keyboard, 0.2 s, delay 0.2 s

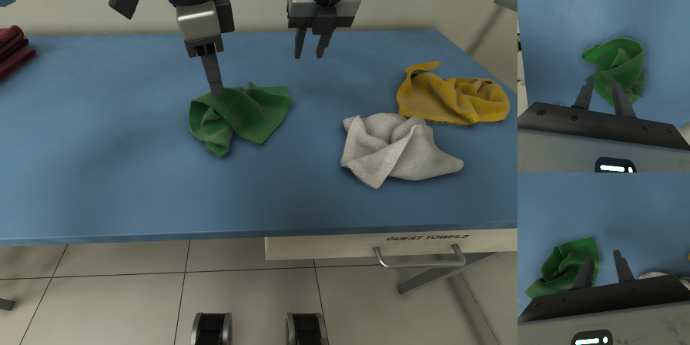R 105 228 502, -1 94 35, 100 0 4, 35. L -74 217 369, 8 99 6, -21 -4 98, 35. Base. Head 0 52. Camera 1153, 0 79 62, 100 0 0

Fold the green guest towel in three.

R> a7 f6 w5 k1 L> d7 f5 i1 q7 l2
